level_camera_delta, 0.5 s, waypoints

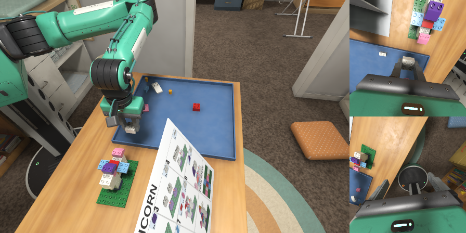R -505 297 137, 0 100 0, -87 0 -49, 110. L -158 465 349, 0 100 1, -99 0 14, 31. Base. Camera 1398, -2 77 64, 100 3 0

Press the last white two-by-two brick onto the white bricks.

R500500500500500500500 L451491374499501499469 B500500500
